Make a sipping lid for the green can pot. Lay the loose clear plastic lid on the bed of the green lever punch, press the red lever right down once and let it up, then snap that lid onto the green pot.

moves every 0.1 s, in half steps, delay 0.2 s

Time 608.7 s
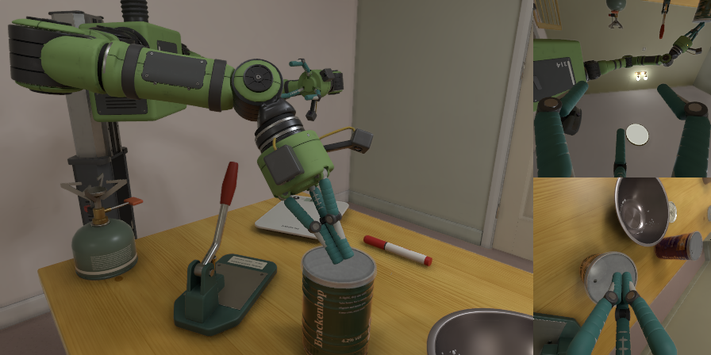C518 R519555346543580457555440443002e428499375 L515516504437499423567549445102e492522581

R503502498505500509540
R502468499507500508540
R498438501505498504540
R489412509504500502540
R481394519500500500540
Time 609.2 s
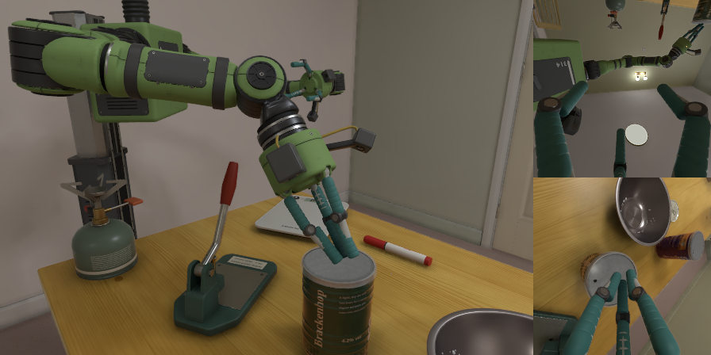C518 R520554346540582459557443441044e428498375 L517517502437500423567550445102e492523581

R475396524500500500540
R478408525500500500520
R484438516
R490464511
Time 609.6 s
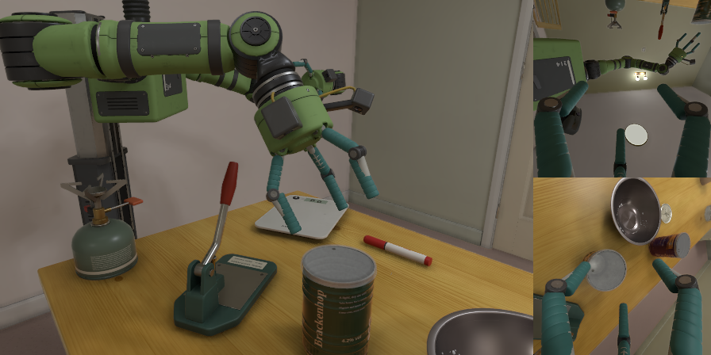C518 R517539348540582459558443441102e425495375 L516516502437500423567550445102e492522581

hold
hold
hold
hold
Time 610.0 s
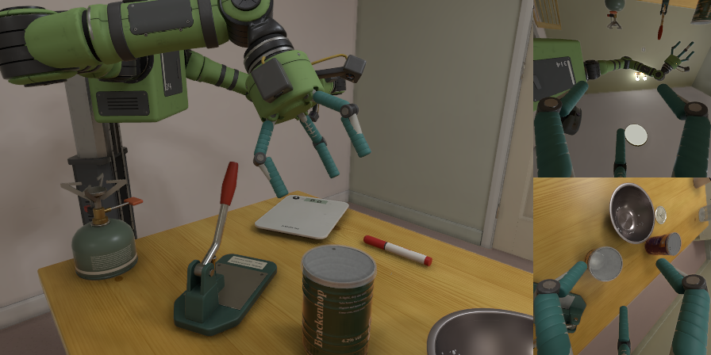C518 R516533350540582460558443441102e424495375 L516516502437500423567550445102e492522581

hold
hold
hold
hold
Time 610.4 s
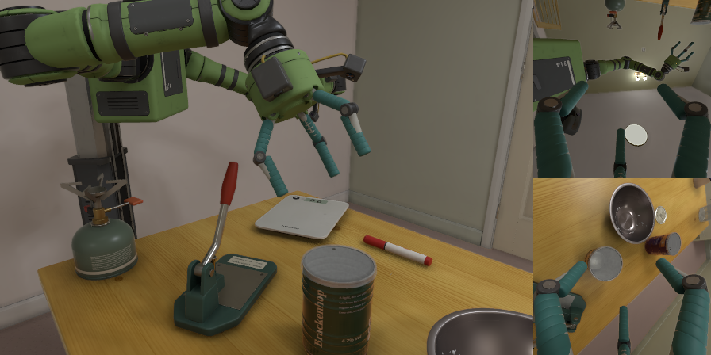C518 R516533350540582460558443441102e424495375 L517516502437500423567550445102e492522581

hold
hold
hold
hold
